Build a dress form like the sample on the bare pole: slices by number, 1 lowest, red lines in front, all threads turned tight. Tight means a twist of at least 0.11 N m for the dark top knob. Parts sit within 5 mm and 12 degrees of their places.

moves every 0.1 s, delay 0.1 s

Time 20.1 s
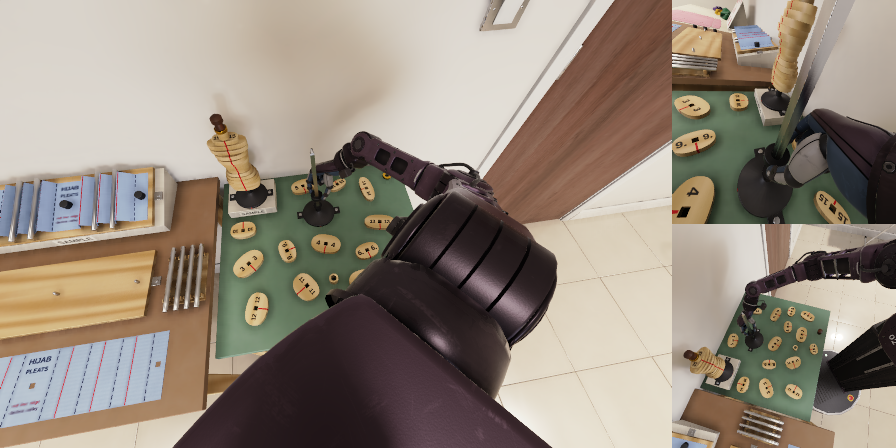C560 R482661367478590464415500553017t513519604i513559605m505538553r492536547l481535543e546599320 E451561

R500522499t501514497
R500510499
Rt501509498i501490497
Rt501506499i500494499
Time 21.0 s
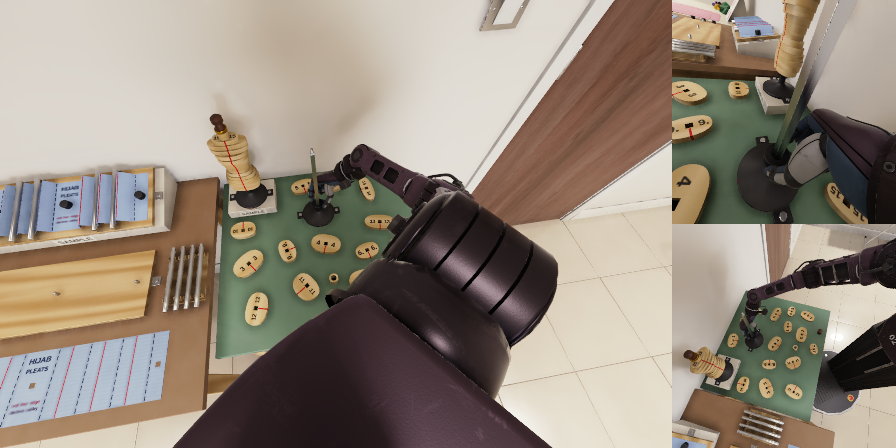C560 R482667367478591464415500553018t513518604i512560605m505538554r492536548l482535544e542602320 E451561

Rt500496500i500504500
Rt501490500i500510500m500499502r500500501l500500501
Rt500480500i500520500m500500505r500499504l502498503
R501495501t500483500i500517500m500500506r500499503l501499504
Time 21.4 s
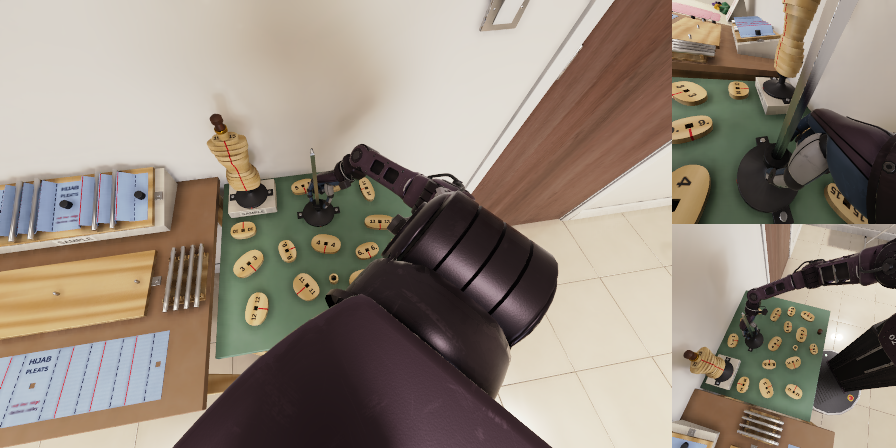C560 R482667367478591464415500553028t513511604i513567605m505537554r492536548l481535543e542602320 E451561

R504489505m500500505r500499505l501498504
R513483509500501500500m500500504r500499504l500500504
R525479512500502500500t500499500m500499503r500499504
R538480505500502501500m500500503
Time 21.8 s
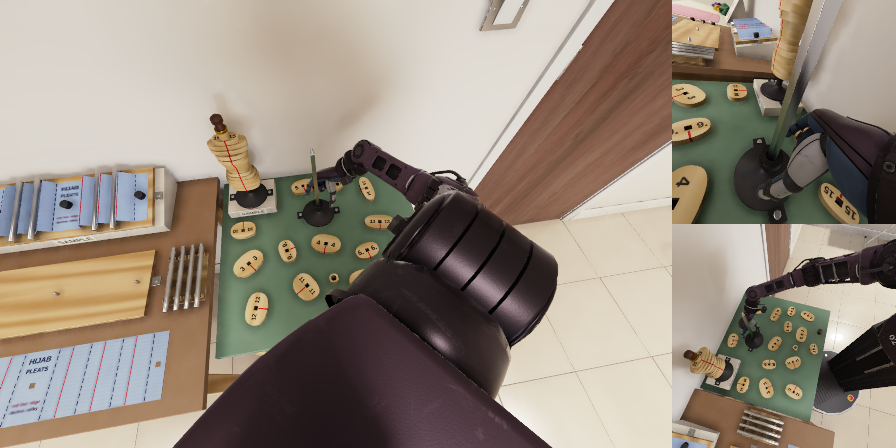C560 R484663369478591464415500553049t513497604i513581605m505537560r492534552l482533548e544600321 E451561

R548483490500502501500r500500502l500500501e544481488
R554488472m500500501
R556491459500499500500
R554495452500496500500l501500501
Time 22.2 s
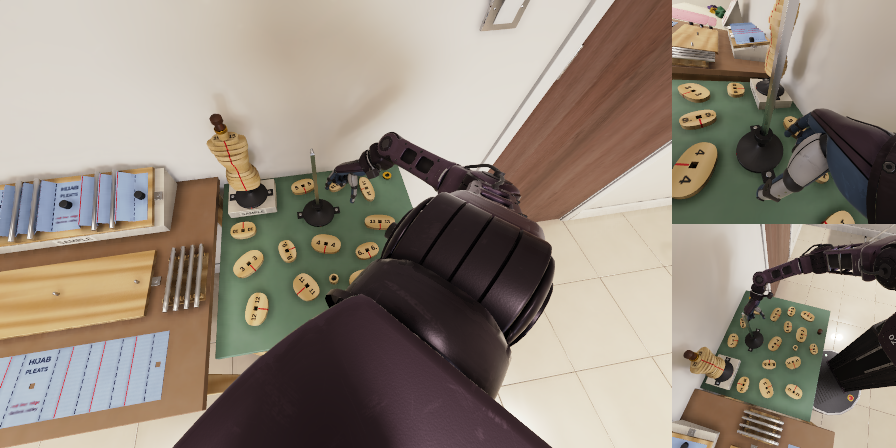C560 R503656365476590465417499555050t513497604i513581605m505537562r492534555l482533549e565591313 E451561

R551499448500493500500
R548504446500490500500
R546511445500487500500
R543517445500485500500e516498465
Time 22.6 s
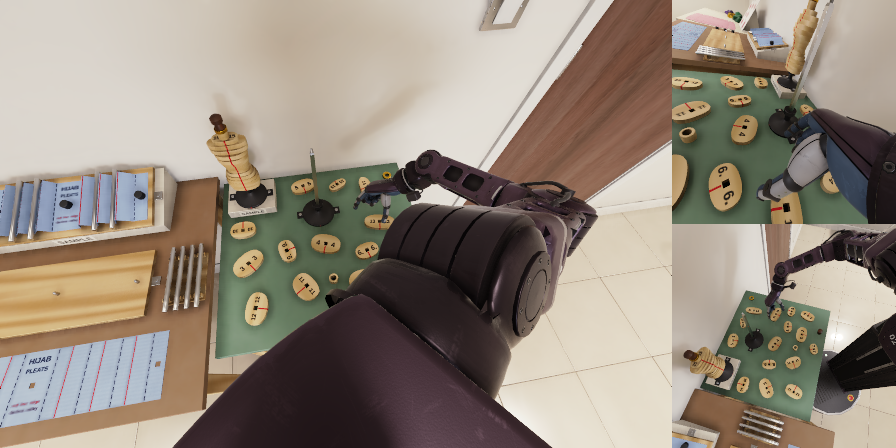C560 R522656346479591464412499547050t513497604i513581605m505536562r492534556l482533550e577587298 E451561

R541523445499484500500e511500470
R537527446499484499500e507502475
R533529450499484499500
R527527458499486499500
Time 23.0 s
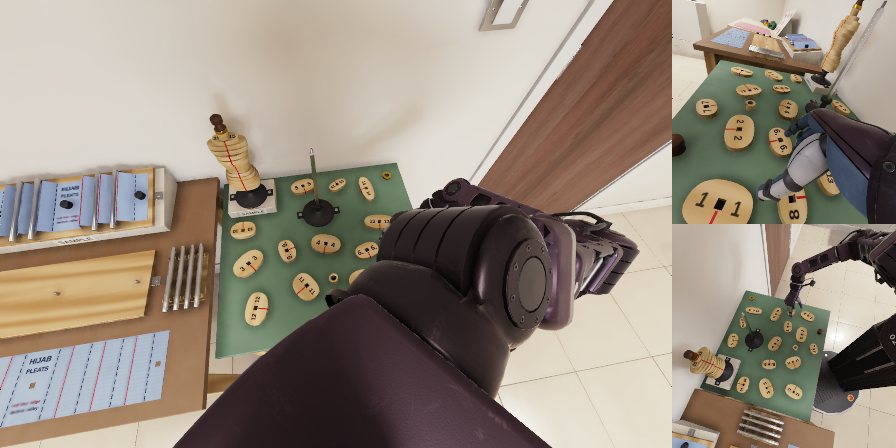C560 R538665325487591460404499528050t513497604i513581605m505536562r492534556l482533550e581588287 E451561

R519520469499490499500
R511512482499494499500
R504505492500497499500
hold
